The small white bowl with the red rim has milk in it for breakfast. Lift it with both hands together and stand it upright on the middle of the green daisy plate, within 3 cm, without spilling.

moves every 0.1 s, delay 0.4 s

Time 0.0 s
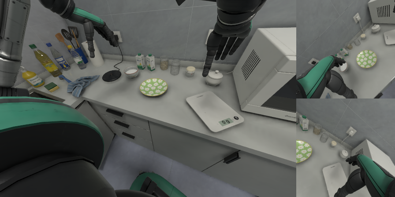C546 R547546324500600499556500583096t515488623i521606624m504606625r487607622l472604602e592508243 L451535354501600500444501417096t515512623i521394624m504394625r487393622l472396602e392544294

hold
Lt500501499i500498499
Lt500508497i500491496m500495498r500498499
Lt499515492i500484491m500490494r500492495l499495497
Lt502520487i500479485m500482487r500485490l499489492
Lt500516488i500484488m500482486r500483488l498483485
Lt498509492i500490490
Lt499504495i500495494m500493494r500492494
Lm500497498r500494495l500496495
Lt501500500i500501501m500500501r500498499l500498498
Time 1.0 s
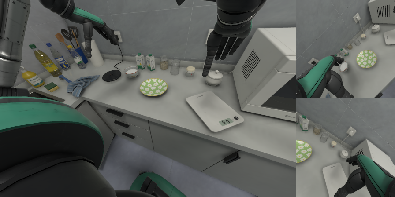C546 R547546324500600499556500583096t515488623i521606624m504606625r487607622l472604602e592508243 L451535354501600500444500417096t515527616i521380618m504383619r487385617l471391599e392544294

R497501501501499501500 L500502503500499500500t500495504i500504504m500504504r500504503l501501501
R492503502501498502500 L500505507500497499500t500495505m500505504
R483508505502497504500 L500511517499494497500t500496503i500502501m500501501
R473514509504495507500 L501518528499491495500t500489506i500506503m500503501
R465519513506493509500 L501525537499489494500t500499501i500501501m500501500
